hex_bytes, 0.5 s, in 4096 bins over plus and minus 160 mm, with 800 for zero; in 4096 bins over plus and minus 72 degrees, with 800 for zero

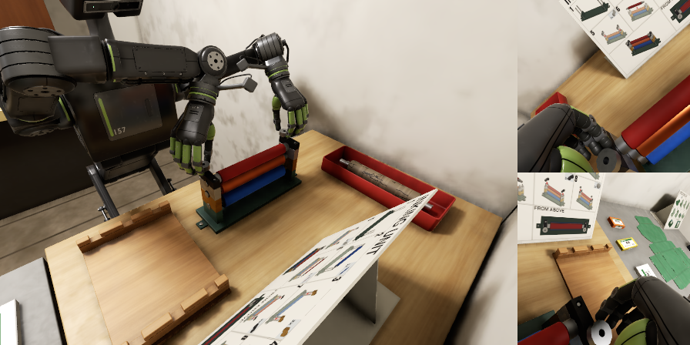R -119 339 480, 0 100 0, -27 0 -96, 29, tips 15 26 123, 22 69 125, 4 70 125, -13 68 121, -28 69 109. L 82 334 659, -1 100 1, -58 -1 81, 32, tips 16 -24 124, 21 -71 126, 4 -71 126, -12 -71 122, -27 -74 110. Base. Camera 1321, 2 60 80, 100 -3 0

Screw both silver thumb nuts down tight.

7F18177F37F97F5185A977FE7DA80D80080080080080C8007FF82B80180183780080F7D97F6801809177A787F180880C800800800800800800800800800800800800800800800
